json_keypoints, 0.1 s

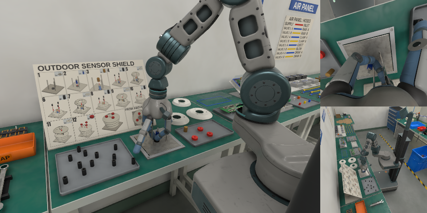R 423 184 30, 0 1 -100, 75 66 1, 0, tips 0 -7 154, 123 0 139, 0 6 154, -122 0 139. Base. Camera -135 396 411, 85 -34 -40, -35 -93 5
{"arm": {"points": [423.3, 183.3, 150.5, 415.9, 177.8, 30.4, 431.0, 191.0, 30.6], "thumb": [0.0, -7.1, 154.2], "index": [122.5, 0.0, 139.2], "middle": [0.0, 6.1, 154.3], "ring": [-122.4, 0.0, 139.1]}, "base": [0.0, 0.0, 0.000]}

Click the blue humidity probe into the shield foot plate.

{"arm": {"points": [427.4, 177.9, 142.0, 419.8, 171.5, 22.0, 435.0, 184.5, 22.0], "thumb": [0.0, 24.9, 124.2], "index": [115.5, 0.0, 144.2], "middle": [0.0, -38.9, 101.3], "ring": [-116.4, 0.0, 144.1]}}
